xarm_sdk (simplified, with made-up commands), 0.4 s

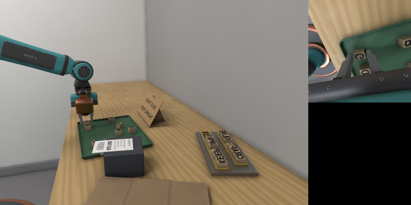R 518 47 852, 0 0 -100, 99 -16 0, 35. Base. Camera 376 -931 1191, 43 86 -27, 89 -45 -2
arm.set_servo_cartesian([517.8, 46.9, 851.9, -179.9, -0.1, 80.6])
arm.set_gripper_position(270)
base.move(0.0, 0.0, 0.0)

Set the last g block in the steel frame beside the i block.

arm.set_servo_cartesian([518.1, 47.0, 847.9, -180.0, -0.1, 80.6])
arm.set_gripper_position(0)
base.move(0.1, 0.0, 0.0)
